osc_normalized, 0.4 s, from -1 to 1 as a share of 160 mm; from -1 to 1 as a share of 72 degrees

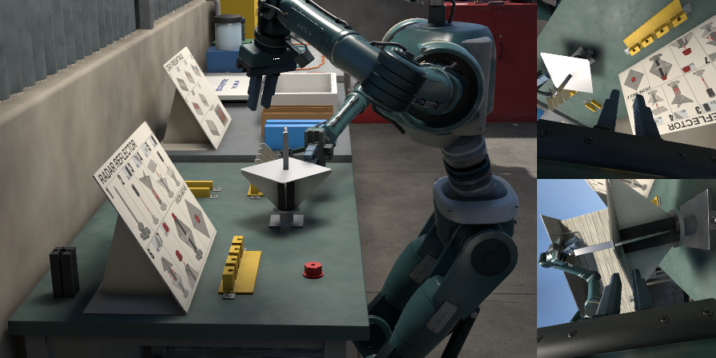R 313 -65 131, 15 99 0, 0 0 -100, 17. L 399 258 342, 22 -26 -94, 76 65 0, 22. Base. Camera 260 1831 664, 8 -95 -29, -100 -7 -2

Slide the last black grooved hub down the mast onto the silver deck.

[0.032, -0.236, 0.104, 0.000, 0.034, 0.055, 0.70, 0.000, 0.000, 0.000, 0.000, 0.000, 0.000, 0.60, 0.000, 0.000, 0.000]
